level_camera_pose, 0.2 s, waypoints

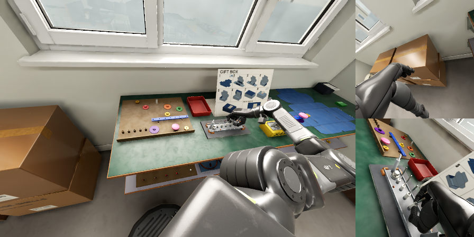R 388 523 477, -11 99 1, -77 -9 63, 1, tips 18 35 106, 19 56 108, 7 45 63, -10 43 56, -22 41 51. L -447 311 16, 0 100 0, 71 0 -70, 96, tips 15 12 123, 21 -106 124, 4 -106 125, -13 -107 122, -28 -104 102. Base. Head -46 41. Camera 559, 7 73 68, 99 -10 0
R597631369489599501423491563001t500500500i500500500m500500500r500500500l500500500 L388578254500600500571500430096t500500500i500500500m500500500r500500500l500500500 B500500500 E500500

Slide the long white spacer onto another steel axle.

R597631369489599501423491563002t500499500i500501500
